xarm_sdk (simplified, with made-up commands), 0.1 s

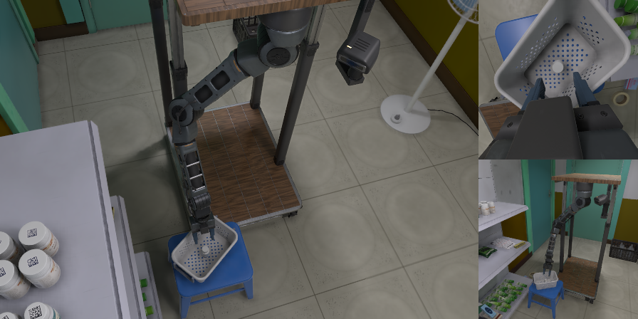R 507 -283 424, 30 -2 -95, -2 -100 1, 58. Camera 1158 -447 2057, -50 22 -84, 31 95 6
arm.set_servo_cartesian([507.4, -283.1, 423.7, 179.3, -17.7, -0.9])
arm.set_gripper_position(524)

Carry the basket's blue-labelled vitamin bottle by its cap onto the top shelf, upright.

arm.set_servo_cartesian([512.0, -284.0, 411.7, 179.3, -17.7, -0.9])
arm.set_gripper_position(497)
